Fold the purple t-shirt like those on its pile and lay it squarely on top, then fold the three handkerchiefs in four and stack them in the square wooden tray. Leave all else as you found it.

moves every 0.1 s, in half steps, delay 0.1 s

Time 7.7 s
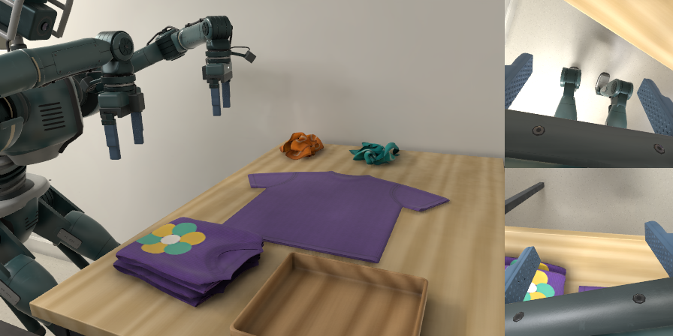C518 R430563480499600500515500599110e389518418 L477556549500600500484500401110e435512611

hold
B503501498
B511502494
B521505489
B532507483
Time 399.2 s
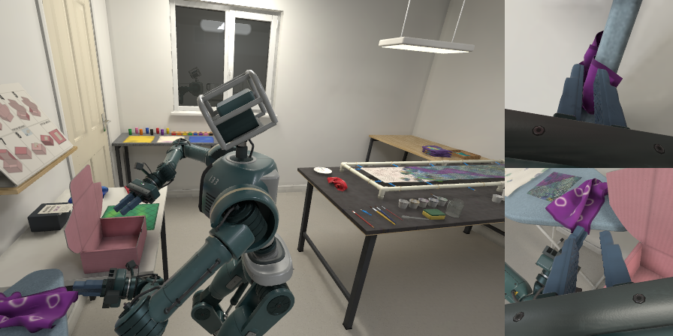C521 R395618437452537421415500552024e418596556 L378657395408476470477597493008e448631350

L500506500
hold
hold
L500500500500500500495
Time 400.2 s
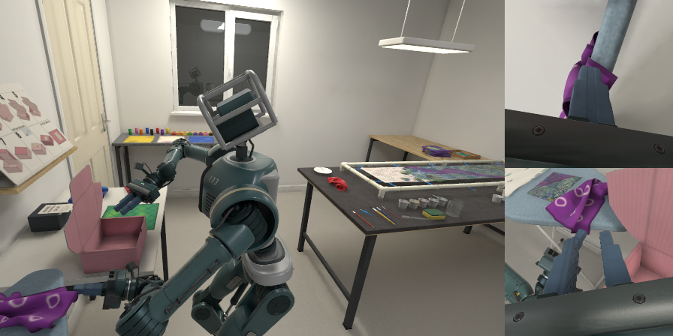C521 R395618437452537421415500552024e418596556 L378658395408476470477597493000e448632350

L512514501497498508521e511524509
L516518502495498509500e515530509
L513516503497498510522e515528509
L509512502497498510500e513524510
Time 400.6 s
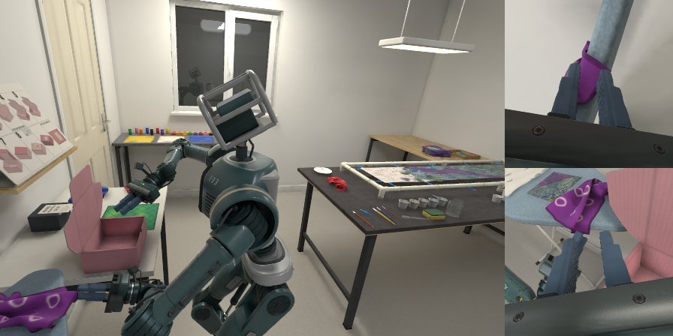C521 R395618437452537421415500552024e418596556 L381661395409470470472595490024e450636351

L506512499497498510510e513522510
L502510497497498510500e511518509
L498510496495498509506e511518509
L496506495497498508500e509516507
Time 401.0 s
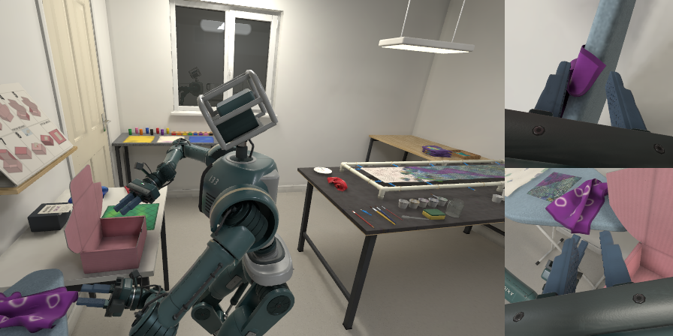C521 R395618437452537421415500552024e418596556 L381663395413462469464592487044e453641354

L495504494498500509500
L489500494498500506500e506510505
L485498496e508508503
L485494496
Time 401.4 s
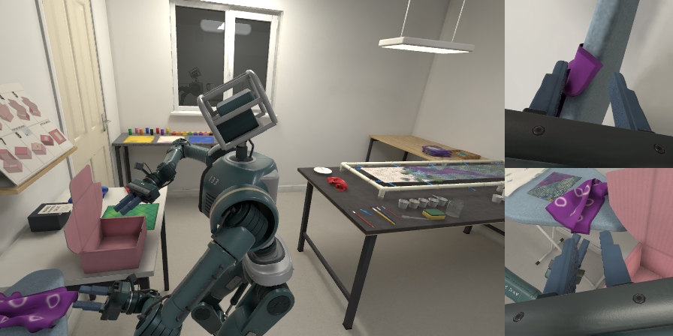C521 R395618437452537421415500552024e418596556 L380664394415458469460591486044e454643355

L486492495
L491490495
L496488499
L499486502
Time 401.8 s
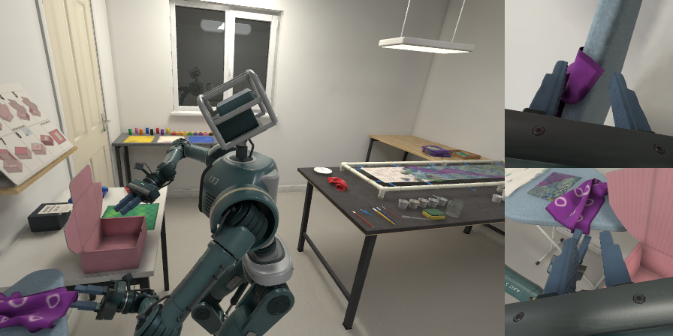C521 R395618437452537421415500552024e418596556 L377662393415458469460591485044e454643355

L500484500
L500484500
L500482500
L500480500
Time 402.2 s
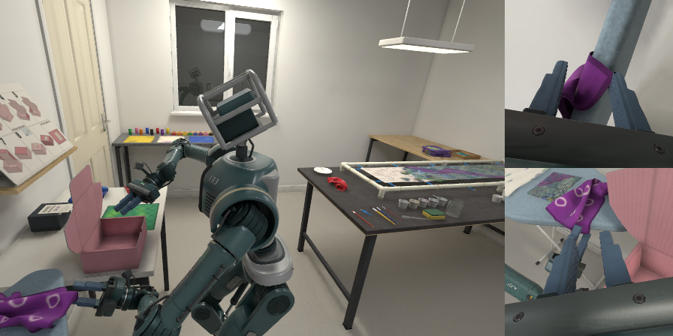C521 R395618437452537421415500552024e418596556 L377658393415458470460591485044e454641353

L500478500
L500482500
hold
hold
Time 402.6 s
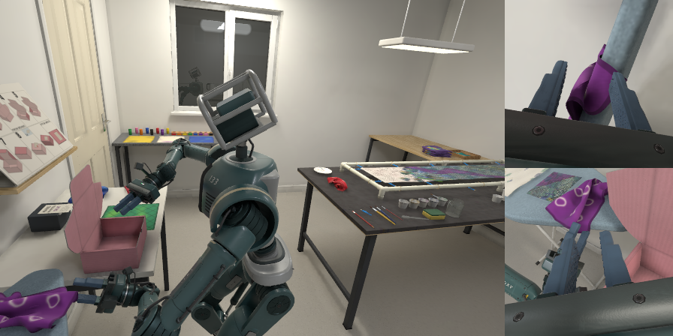C521 R395618437452537421415500552024e418596556 L378655393414459469461591486044e454640352

hold
L504500498
L508500499
L511502499500500500503
L510502497500500500503
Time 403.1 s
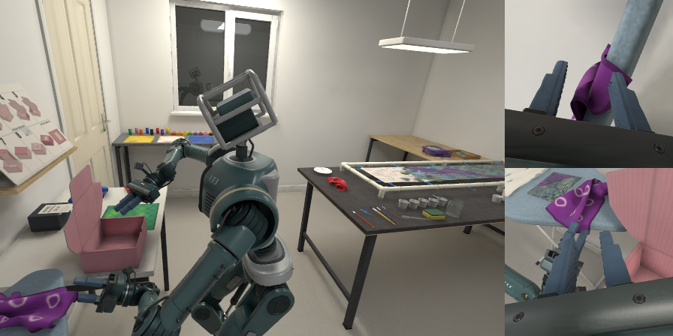C521 R395618437452537421415500552024e418596556 L379655393415458469460591486044e454640351

L510500490
L509498485
L508496483
L507496485
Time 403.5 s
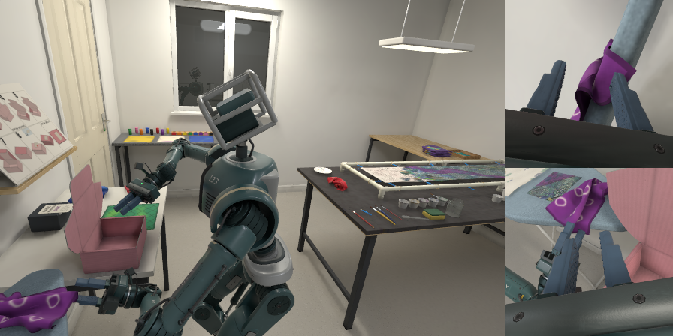C521 R395618437452537421415500552024e418596556 L381655391415458469461591486047e456640349

hold
L500500497
hold
L500500500500500500490
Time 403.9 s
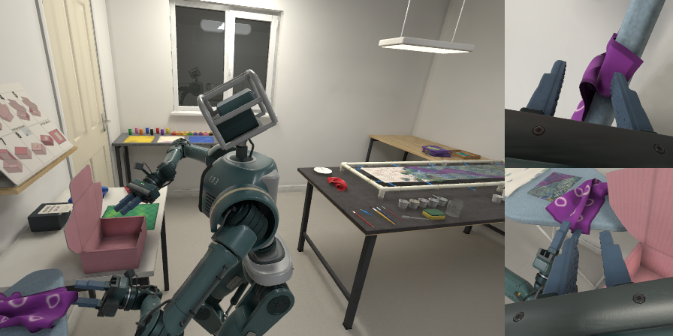C521 R395618437452537421415500552024e418596556 L381654389415458469460591486047e457639348

hold
hold
hold
L500500500500500500490
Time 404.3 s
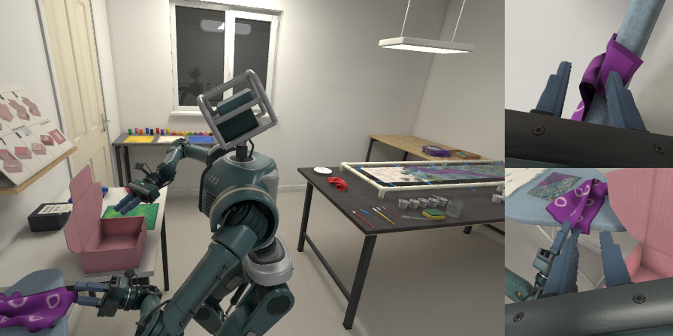C521 R395618437452537421415500552024e418596556 L381654389415458469460591486037e457639348

hold
hold
hold
L500500500500500500491
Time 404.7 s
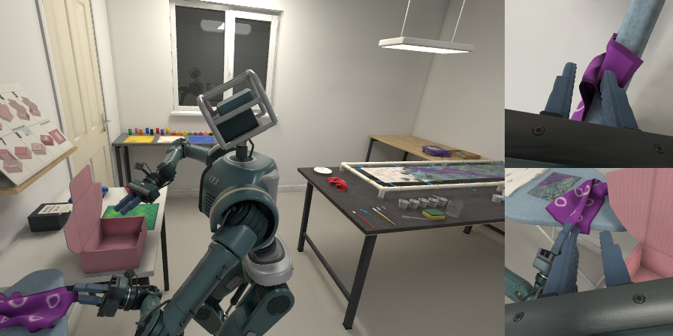C521 R395618437452537421415500552024e418596556 L381654389415458469460591486027e457639348

hold
hold
hold
L500500500500500500491
hold
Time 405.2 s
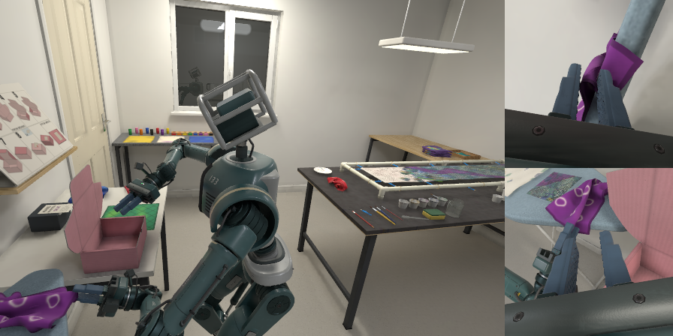C521 R395618437452537421415500552024e418596556 L381654389415458469460591486014e457639348

hold
hold
L500500500500500500492
hold
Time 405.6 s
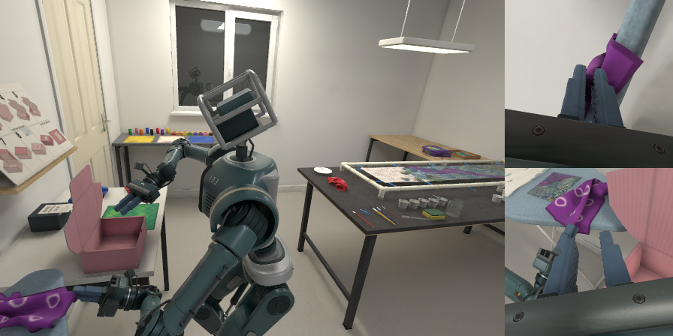C521 R395618437452537421415500552024e418596556 L381654389415458469460591486000e457639348

hold
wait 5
L500500500500500500515
hold
hold
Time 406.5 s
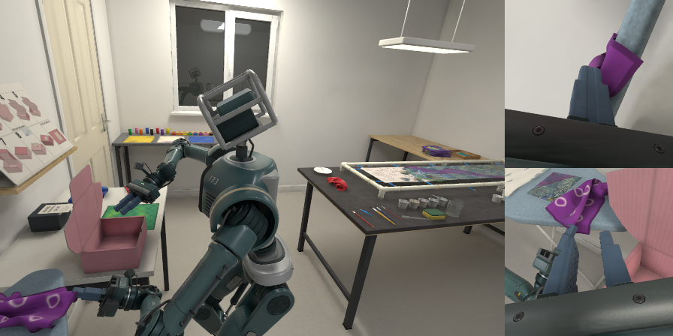C521 R395618437452537421415500552024e418596556 L381654389415458469460591486005e457639348

hold
hold
hold
L500500500500500500515
hold
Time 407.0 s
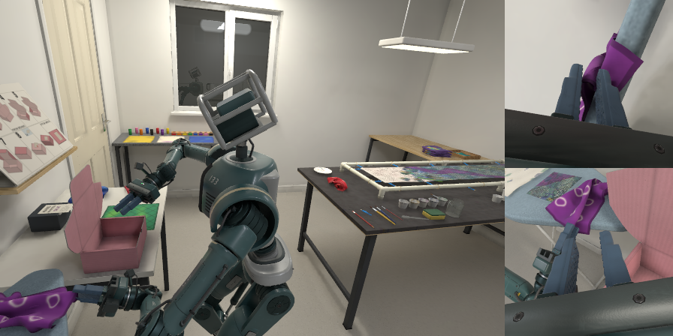C521 R395618437452537421415500552024e418596556 L381654389415458469460591486018e457639348

hold
hold
L503498500505500494505
L511492499512500481500e506484479
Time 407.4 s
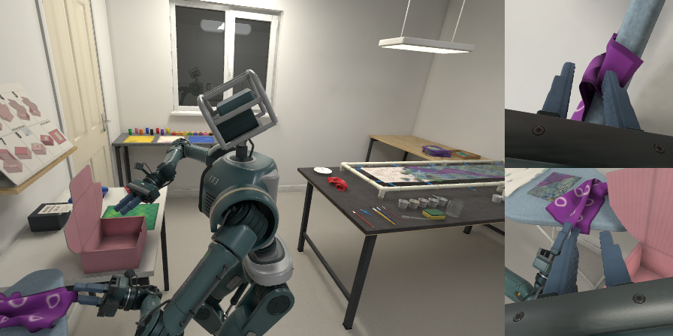C521 R395618437452537421415500552024e418596556 L382654389414460469462592487035e457639347

L523484500516502472505e513476467
L536474503517502468500e519474462
L543468500519502466505e522474462
L543466500519502469500
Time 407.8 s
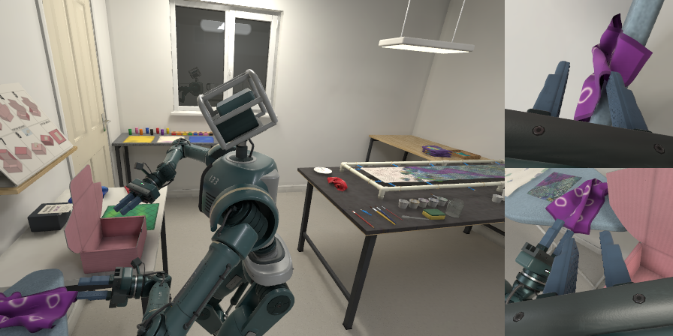C521 R395619437452537421415500552024e418596556 L389649389407485467484599500045e461633340

L537468498519502469505
L528470496519500469500
L518474493519500469500
L506478492519502469500
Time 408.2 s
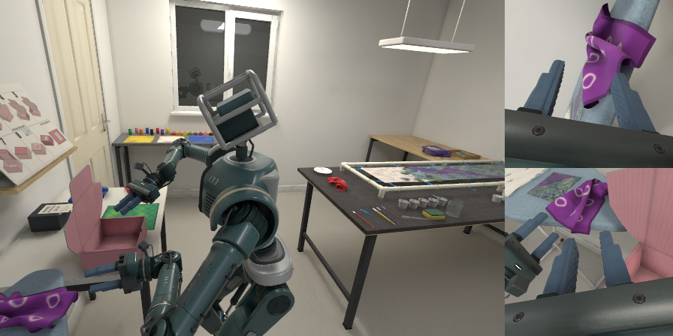C521 R395618437452537421415500552024e418596556 L395643389406511467507599514050e464628334

L496480489519502469500
L493482487520502468500e502458478
L490482487519502466504
L487484485517502468500
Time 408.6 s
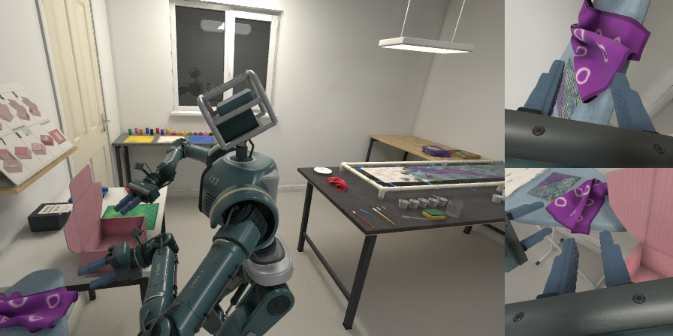C521 R395618437452537421415500552024e418596556 L394639386411537473530591527053e465620329

L484486485520502468500
L484486485520502468500
L482484484519502466500
L481486485519502466500
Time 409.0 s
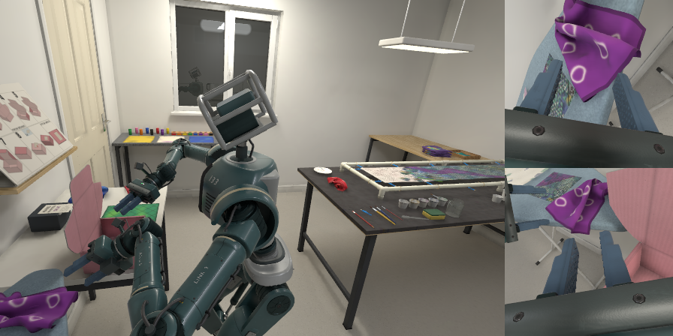C521 R395618437452537421415500552024e418596556 L390635383423561481551577538054e465613326

L480488487520502468504
L480490487520502468500
L480492487520502468500
L480492490520502468500
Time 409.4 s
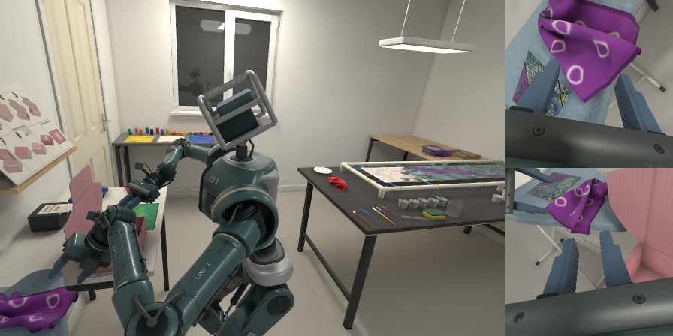C521 R395618437452537421415500552024e418596556 L386633380440579492568556547058e463608326

L483496492519502466500
L485498493517502468500
L485498496517496475503e479486511
L485498496513480483500
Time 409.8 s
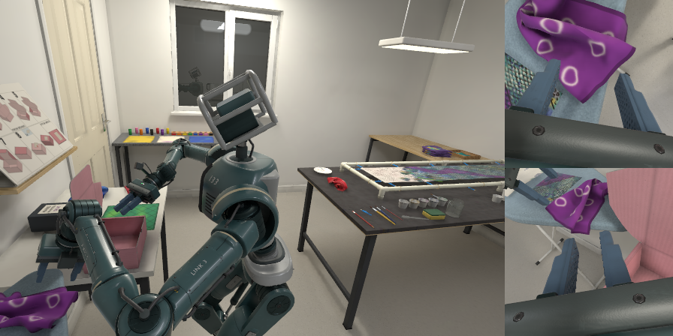C521 R395618437451537421415500552024e418596556 L382632379459591504578533553061e458605329

L486500499509468489500
L486504499507464491500
L486504499509464492500
L487504497509466492500
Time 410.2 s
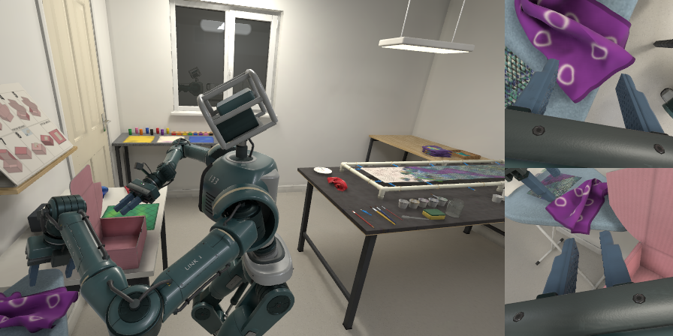C521 R395619437452537421415500552024e418596556 L379632378466594501565523573061e453605332

L487504497506466492500
L487504500506466492500
L486506502509464492500
L486506502509464492500
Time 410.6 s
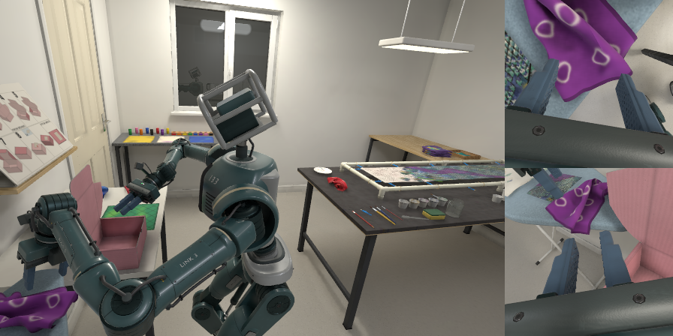C521 R395618437452537421415500552024e418596556 L376633378472596499545514588061e449605336

L488508503507466491500
L488508503507466491500
L488510503509466492500
L488512503509466492500
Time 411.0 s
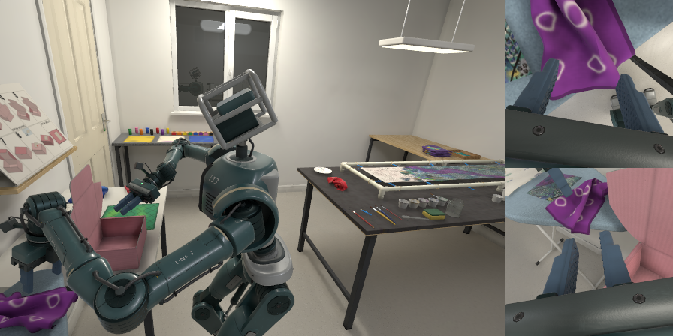C521 R395618437452537421415500552024e418596556 L373635379479598498521506597061e445606340

L488514506507466491500
L488514509506466492500
L491512505505474494500
L496506502502488497500
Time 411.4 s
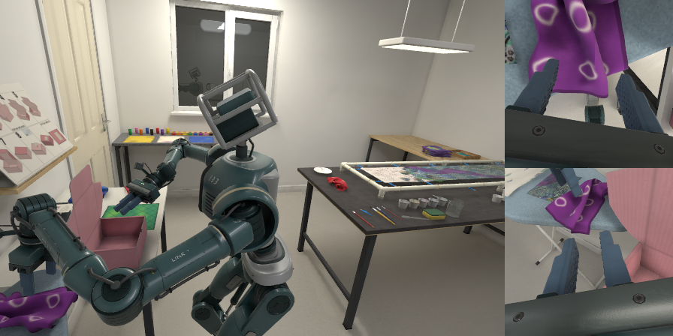C521 R395618437452537421415500552024e418596556 L371638380486599499498501600061e441607345

L500502500
hold
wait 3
L498500499
hold
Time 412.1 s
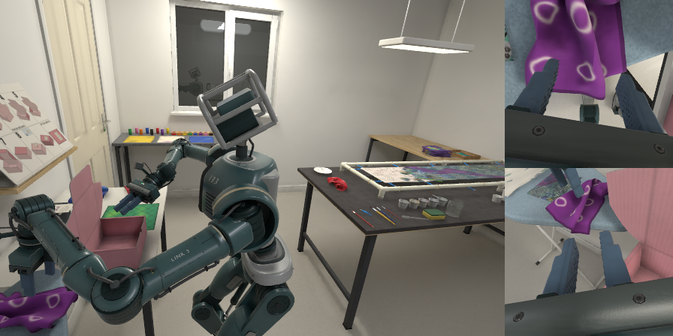C521 R395618437452537421415500552024e418596556 L371638380486599499497500600061e441607345

hold
hold
L491522498
L482544497
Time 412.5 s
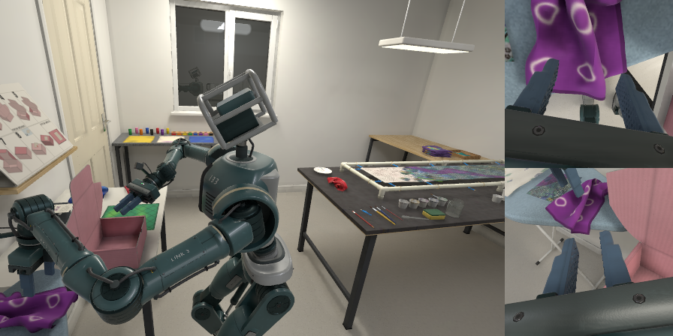C521 R395618437452537421415500552024e418596556 L370639380486599499497500600061e441607345

L482552497e498514506
L484544498
L487536497
L490534497
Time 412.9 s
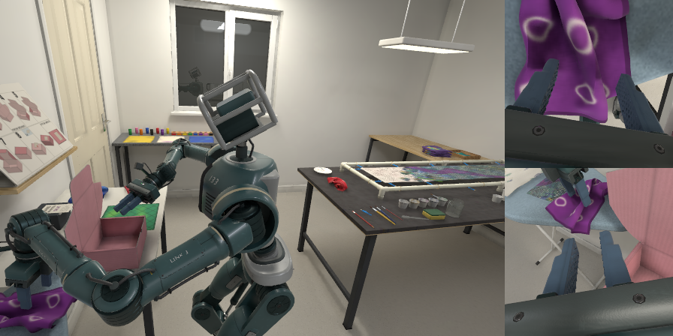C521 R395618437452537421415500552024e418596556 L367648379486599499497500600061e440610346

L494532498
L498528499
L498520499
L498514499
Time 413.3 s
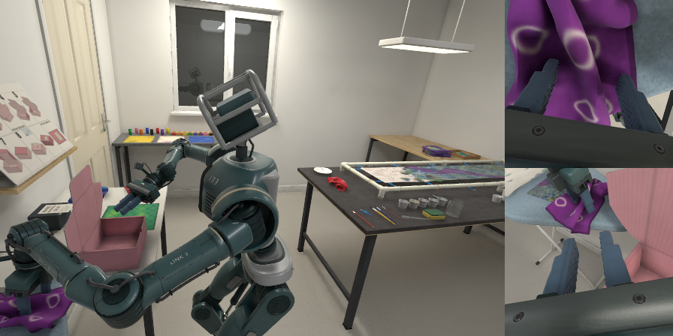C521 R395618437452537421415500552024e418596556 L366655379486599499497500600061e441613347

hold
L499506502
L499506502500500500490
hold
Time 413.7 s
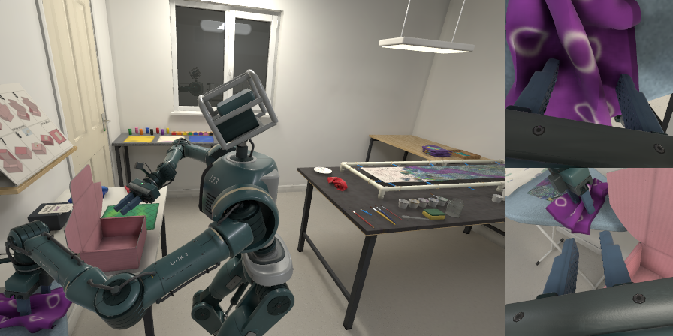C521 R395618437452537421415500552024e418596556 L366656379486599500497500600057e441613347

hold
hold
L499506494498498499490
hold
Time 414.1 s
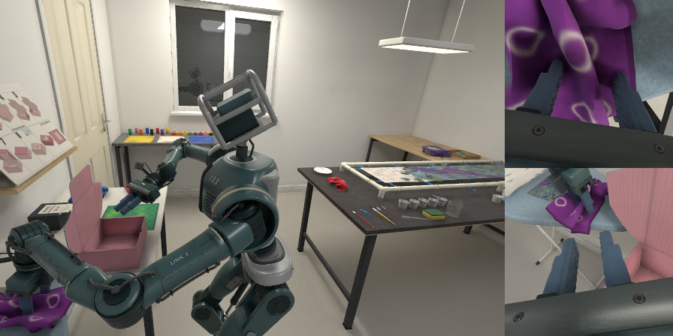C521 R395618437451537421415500552024e418596556 L365656379486599500497499600043e440613347

hold
hold
L501506496499500502490
hold
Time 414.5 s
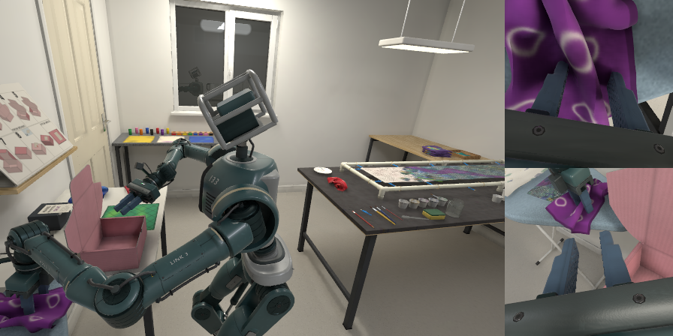C521 R395618437452537421415500552024e418596556 L365656379486599500497499600034e441613347

hold
hold
L500506500
L500506500498500499490
hold
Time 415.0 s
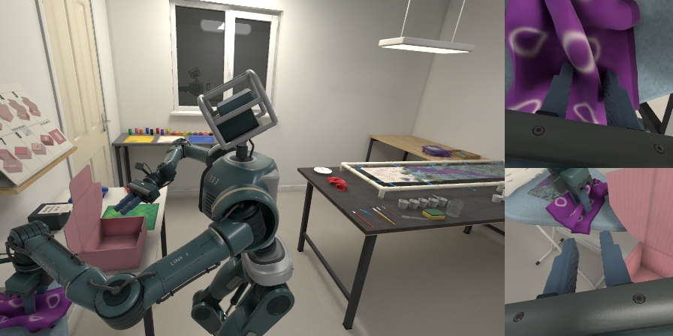C521 R395618437451537421415500552024e418596556 L365656379486599500497499600024e441613347

hold
hold
L499506494498500499490
hold
